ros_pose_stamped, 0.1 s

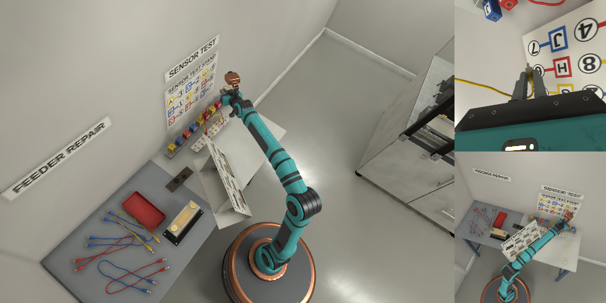R 857 -369 250, 85 -38 -37, 40 92 0, 13. Camera 302 538 1339, 22 -48 -85, -77 -62 15
pose: {position: {x: 0.8572, y: -0.3687, z: 0.2499}, orientation: {x: 0.169, y: 0.809, z: -0.118, w: 0.550}}
gripper: {position: 0.0130}

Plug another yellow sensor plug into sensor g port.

pose: {position: {x: 0.8899, y: -0.3541, z: 0.1918}, orientation: {x: 0.160, y: 0.830, z: -0.101, w: 0.524}}
gripper: {position: 0.0000}
